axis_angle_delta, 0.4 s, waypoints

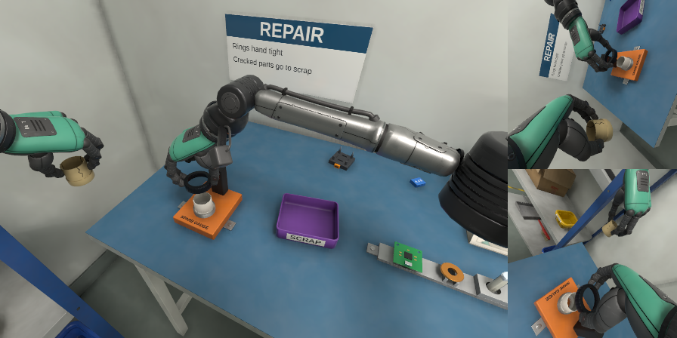R 532 130 121, 17 -2 -99, 6 100 -1, 50, tips 15 13 125, 24 78 125, 6 78 126, -10 41 57, -22 41 51. L 496 337 185, 36 33 -87, -68 73 0, 34, tips 15 -21 124, 24 -69 126, 6 -71 126, -10 -43 56, -22 -42 51. Base. Head 1 32. Camera 156 2 479, 75 2 -66, 2 -100 0

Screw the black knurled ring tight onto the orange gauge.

right position: -0.1 -0.2 -0.8; rotation: 0.77 -0.64 0.00 4.1; gripper: 3.5; thumb: 0.2 3.3 -0.8; index: -0.2 -1.7 -0.3; middle: -0.1 -1.8 -0.6; ring: 0.0 0.0 0.0; little: 0.0 0.0 -0.1
left position: 0.0 0.0 0.0; gripper: 1.9; thumb: 0.1 -1.7 -0.4; index: -0.1 0.9 -0.2; middle: 0.0 0.8 -0.2; ring: 0.0 0.0 0.0; little: 0.1 0.1 0.1
base: 0.0 0.0 0.0
head: 0.1 0.0
